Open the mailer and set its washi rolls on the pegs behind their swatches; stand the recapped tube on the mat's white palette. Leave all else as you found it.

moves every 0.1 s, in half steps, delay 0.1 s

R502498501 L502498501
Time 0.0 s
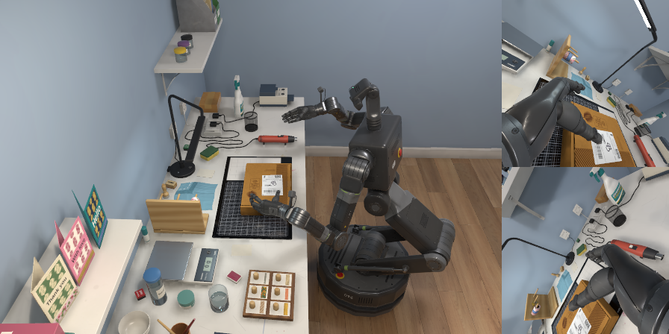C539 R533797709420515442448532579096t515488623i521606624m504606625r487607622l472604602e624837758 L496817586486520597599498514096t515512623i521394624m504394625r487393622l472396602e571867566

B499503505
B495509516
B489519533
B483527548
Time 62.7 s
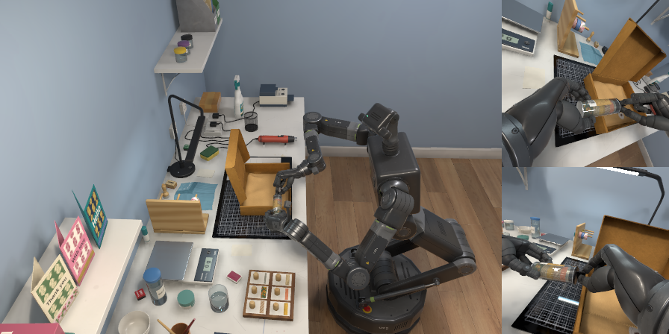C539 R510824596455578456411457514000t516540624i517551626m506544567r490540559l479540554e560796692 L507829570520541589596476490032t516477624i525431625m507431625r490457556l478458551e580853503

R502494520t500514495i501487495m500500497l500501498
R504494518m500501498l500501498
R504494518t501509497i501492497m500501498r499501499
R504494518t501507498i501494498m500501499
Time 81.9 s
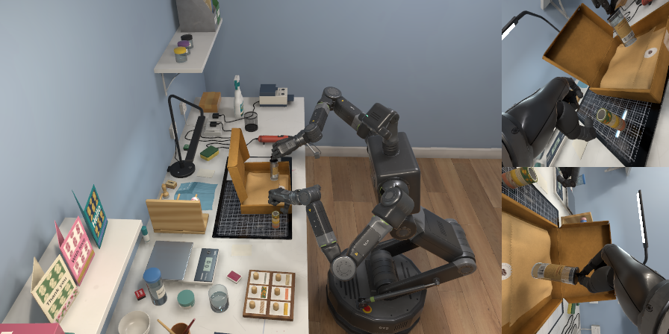C539 R508812647438569537433478429000t516539624i517550625m506545564r490543557l478542552e585777718 L506829580462593505565530430029t516484607i516423608m506456574r490460566l478461560e567837500

R504496514521484513500 L497514503454504506500
L499528504458504505500
L501538504463504504500
R503498499t501510497i501496499 L503540503467502504500
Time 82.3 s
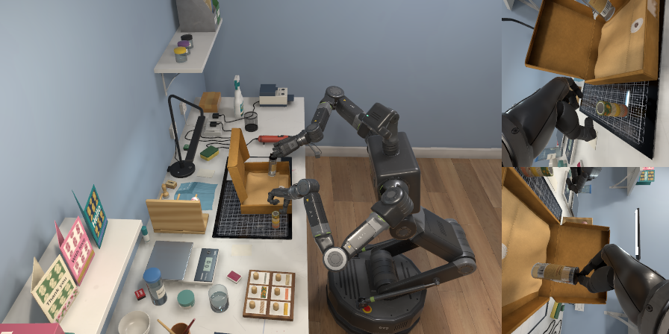C539 R508811650430560539441482421000t516539624i517550625m506545564r490543557l478542552e589778721 L505833579459589479562511422029t516484607i516423608m506456574r490460566l478461560e560831505

L503530503473502504500
hold
hold
Rt501507498
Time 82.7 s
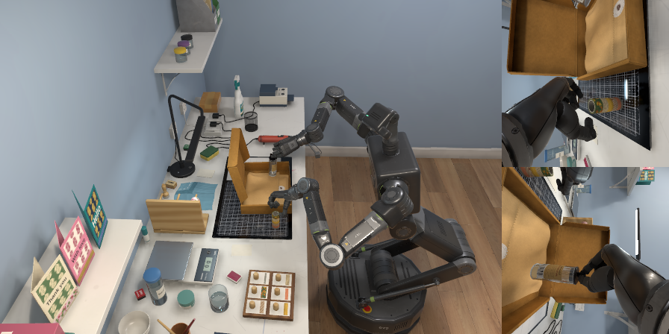C539 R509811650430560539441482421000t516541624i517552626m506545564r490543557l478542552e589778721 L505838579457584466561500421029t516484607i516423608m506456574r490460566l478461560e558831508

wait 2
R503498499502500501500 L498518499t500495500i500505500
L494536498
L495540496i501505500
L499526497t501497500i501505500
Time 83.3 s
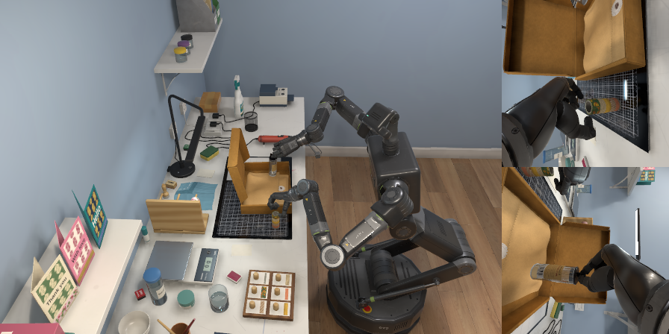C539 R509811650430560539441483421000t516540624i517552626m506545564r490543557l478542552e589778721 L505842579457584467561500421024t516480607i516426608m506456574r490460566l478461560e559832508

L501514498i501505500
Li500505500
Lt500498500i499500500
Lt500499499i500501499l501500499
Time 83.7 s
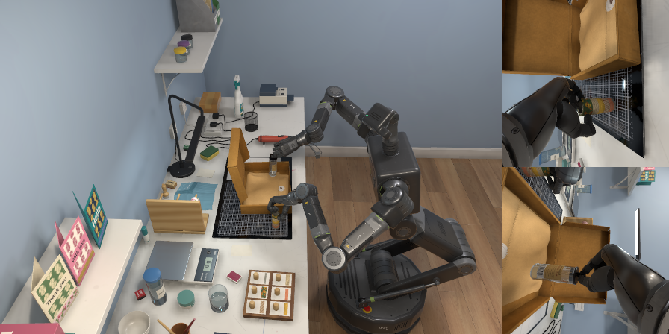C539 R509811650430560539441483421000t516540624i517552626m506545564r490543557l478542552e589778721 L504846579457584467561500421019t517478607i517431608m506456574r490460566l478461560e560834507

Lt500497498i501504498m500500497r500500497l501500497
hold
Lt501496499i501505499m500500497r500500497l501500497
L501494496i500505499m500500497r500500497l500500498
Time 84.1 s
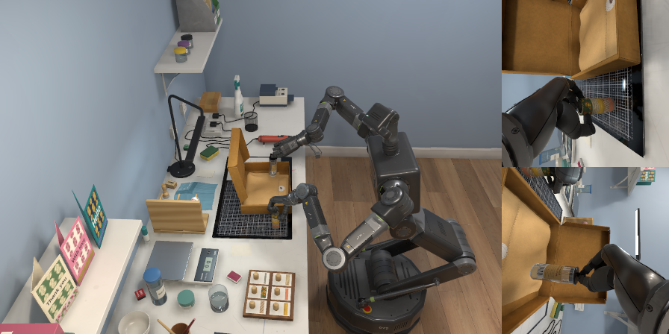C539 R509811650430560539441483421000t516540624i517552626m506545564r490543557l478542552e589778721 L504846579457584467561500421017t517476606i517432607m506456572r490460564l479461558e560834507

L499474485500496500500m500500497r500500497l500500498
L493458466500492500500t500496499i501506498m500500497r500500497l500500498
L480466428500484500500t499496499m501500497r500500497l500499498
L469492390500476500500m501500497l500499498
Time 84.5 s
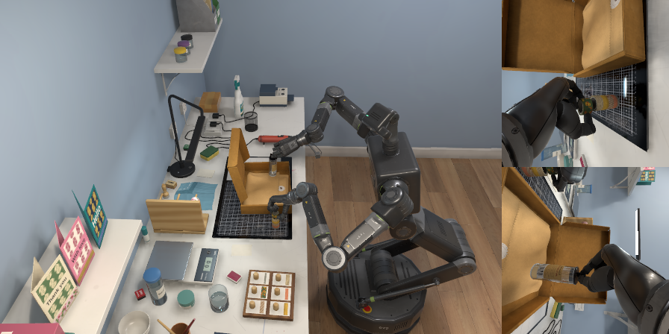C539 R509811650430560539441483421000t516540624i517552626m506545564r490543557l478542552e589778721 L504842576457584466563500422016t518475606i517432608m506456568r490460560l479460555e560832506

L461510364500470500500m500500497r500499498l500499498
L461514360500470500500m500500497r500499498l500499498
L460512362500470500500l500499498
L460510362500470500500t500496498i501507497m500499498r499499499
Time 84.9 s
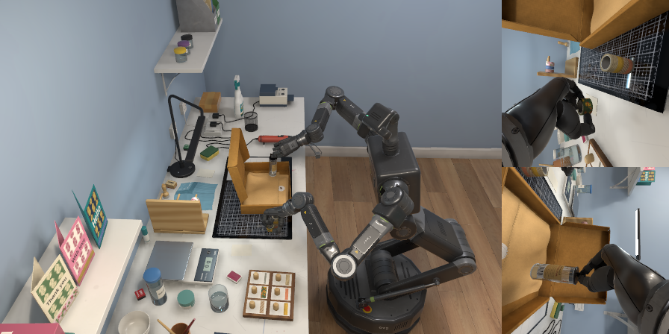C539 R509811649430560539441483421000t516540624i517552626m506545564r490543557l478542552e589778721 L497842553464584459576500435016t517475606i517433608m506456565r490459558l478459552e567830493

L461510364500470500500t500495498
L460512362500470500500r500499499
L461512366499472502500i501507498r500498499
L461512366499474502500
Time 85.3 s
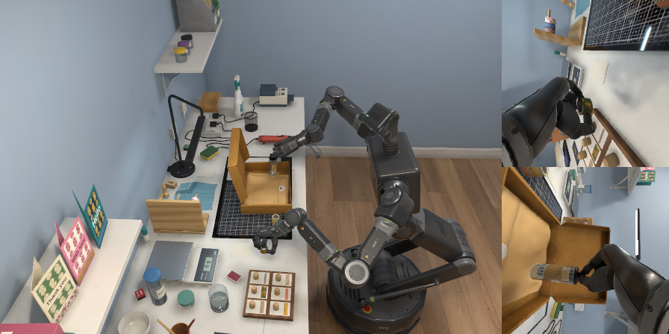C539 R509811649430560539441483421000t516540624i517552626m506545564r490543557l478542552e589778721 L489845525474584453587500451016t517475606i517433607m506455563r490458556l478458551e575827484

L466512377497480501500e521480475
L470512389498486499500
L476512408500492500500
L481510426
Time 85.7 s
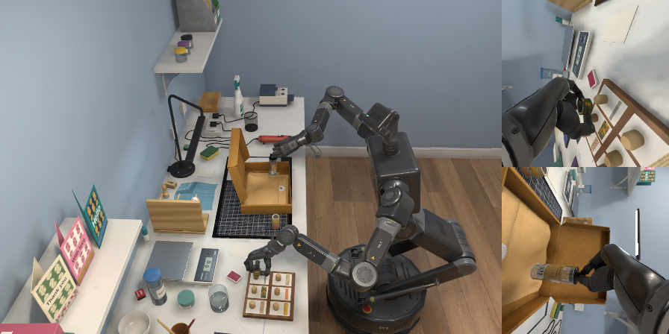C539 R509811649430560539441483421000t516540624i517552626m506545564r490543557l478542552e589777721 L482848500481584449594499465016t517475606i517433608m506455563r490457556l478458551e580823479

L489506456499500502500
hold
hold
hold
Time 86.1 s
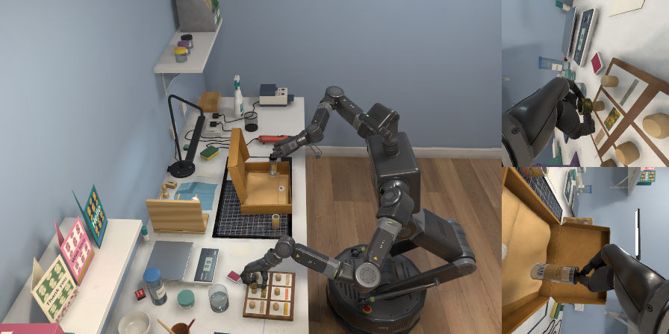C539 R509811649430560539441483421000t516540624i517552626m506545564r490543557l478542552e589777721 L479850490482584449594500466016t517475606i517433608m506455563r490457556l478458551e581822477

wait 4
L501496503
hold
L501496503
hold
hold
L504508499501500503500
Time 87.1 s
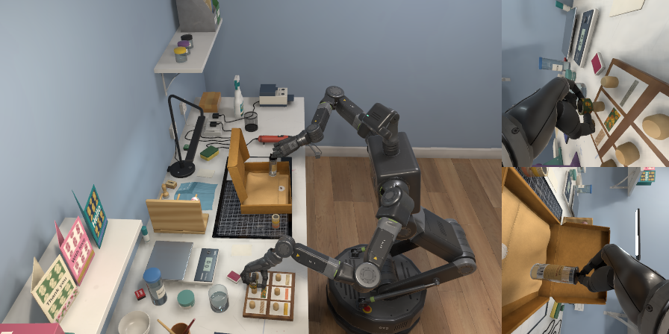C539 R509811649430560539441483421000t516540624i517552626m506545564r490543557l478542552e589777721 L479850490481584449594500466016t517475606i517433608m506455563r490457556l478458551e581822477

L507518498501500504500
L507528498
L503526499
L502526501
